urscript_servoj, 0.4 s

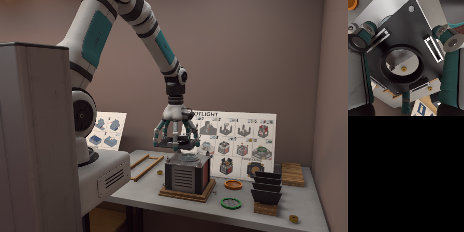R joints 10 23 109 1 48 -101, 556 -81 985, 0 1 -100, -1 100 1, 148, tips 0 -86 147, 75 -24 147, 47 65 147, -47 65 147, -76 -25 147. Torso joints 703. Base. Camera -399 -443 1262, 92 36 -17, 36 -93 -1
servoj([0.1672, 0.4043, 1.9013, 0.0125, 0.8342, -1.7603])
rq_move(16)
set_thumb([0.000, -0.086, 0.147])
set_index([0.075, -0.024, 0.147])
set_middle([0.047, 0.065, 0.147])
set_ring([-0.047, 0.065, 0.147])
set_little([-0.076, -0.025, 0.147])
set_torso([0.703])
set_base([0.000, 0.000, 0.0000])

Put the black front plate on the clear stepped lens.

servoj([0.2529, 0.4294, 1.9131, 0.0008, 0.7955, -1.8294])
rq_move(40)
set_thumb([0.000, -0.072, 0.150])
set_index([0.057, -0.019, 0.149])
set_middle([0.045, 0.050, 0.149])
set_ring([-0.045, 0.050, 0.149])
set_little([-0.058, -0.020, 0.149])
